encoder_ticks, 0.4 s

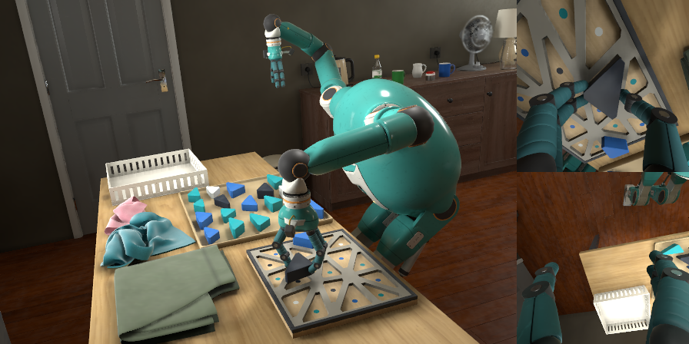R joints 84 130 -14 108 -45 116 120, 299 -400 1093, 0 0 -100, 0 100 0, 126, tips 0 -75 146, 12 74 147, -12 74 147. L joints 107 108 -87 80 -73 81 -36, 464 597 820, 0 0 -100, 86 -51 0, 41, tips 0 30 145, 12 -29 147, -12 -27 146. Torso joints 319. Base. Camera 658 1480 1361, -12 -94 -33, -98 16 -9
3004,3532,1883,3282,1541,3365,3412,126,0,-75,146,12,74,147,-12,74,147,3264,3281,1061,2954,1218,2967,1640,41,0,30,145,12,-29,147,-12,-27,146,319,0,0,2048

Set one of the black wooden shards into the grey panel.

3004,3532,1883,3282,1541,3365,3412,126,0,-75,146,12,74,147,-12,74,147,3263,3280,1061,2956,1215,2964,1639,26,0,21,143,12,-22,145,-12,-22,145,319,0,0,2048
